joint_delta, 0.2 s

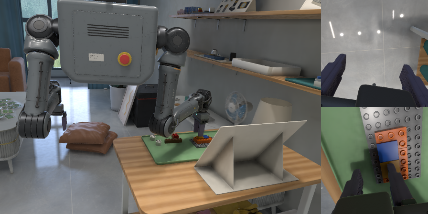R joints -10 -8 42 117 2 -104 33, 270 -463 52, 0 0 -100, -97 -22 0, 44. L joints -30 0 6 132 16 -102 -21, 250 302 65, 0 0 -100, 0 -100 0, 94. Torso joints 456. Base. Camera -943 -84 591, 94 -12 -31, -10 -99 8

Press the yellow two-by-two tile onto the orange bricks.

R500497501494500509498500 L501500500500500500500500 B500500500
